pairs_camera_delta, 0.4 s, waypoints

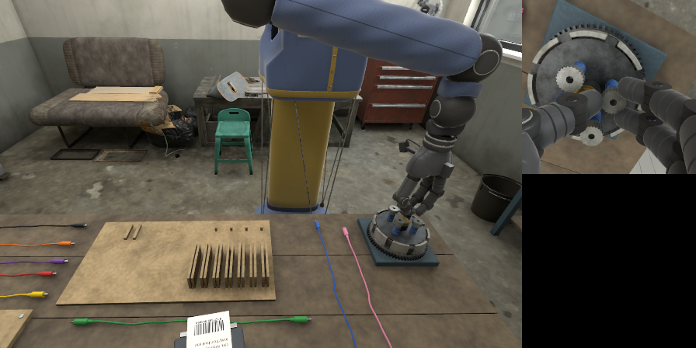R 390 85 700, -1 83 56, 92 -21 33, 11, tips 0 -17 176, 15 17 178, -15 16 178. Base. Camera 579, 1 -82 -57

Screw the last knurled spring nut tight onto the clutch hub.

position x=-1 y=-1 z=+2 rotation rx=-0.3 ry=+37.1 rz=+25.0 grip=-11 thumb thumb_x=+0 thumb_y=+5 thumb_z=-2 index index_x=+0 index_y=-4 index_z=-1 middle middle_x=+0 middle_y=-4 middle_z=-2
